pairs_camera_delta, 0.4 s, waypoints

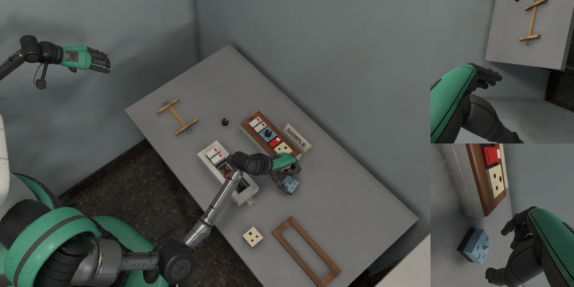R 241 113 1178, 54 70 48, 60 -71 36, 39, tips 15 10 124, 15 84 125, 6 44 74, -10 40 66, -21 39 60. L -432 -256 1275, 5 5 100, -100 2 5, 96, tips 15 12 123, 21 -106 124, 4 -106 125, -13 -107 122, -28 -104 102. Base. Camera 1169, -5 -47 -88

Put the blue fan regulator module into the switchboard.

R: position x=+0 y=+19 z=+35 rotation rx=+0.0 ry=-0.2 rz=-0.4 grip=-1 thumb thumb_x=+0 thumb_y=+1 thumb_z=+0 index index_x=+0 index_y=-1 index_z=+0 middle middle_x=+0 middle_y=+0 middle_z=+0 ring ring_x=+0 ring_y=+1 ring_z=-1 little little_x=-1 little_y=+0 little_z=-1 | L: position x=+0 y=+0 z=+0 | base forward=+0 left=+0 turn_left=+0.0
